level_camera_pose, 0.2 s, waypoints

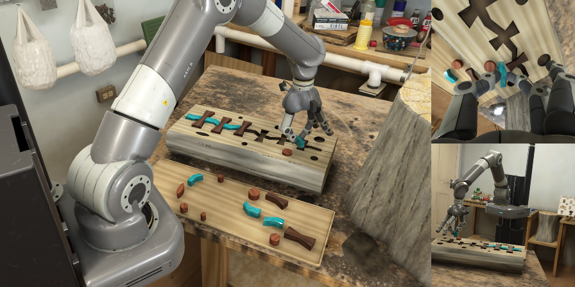R 263 621 944, 6 100 2, 90 -6 42, 9, tips 0 -16 176, 30 95 176, 0 16 177, -30 103 173. Base. Camera 794, 0 57 82, 100 0 0
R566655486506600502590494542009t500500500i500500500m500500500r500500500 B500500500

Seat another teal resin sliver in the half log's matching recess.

R574655489505600504574494567000t500508496m500487494r500505497
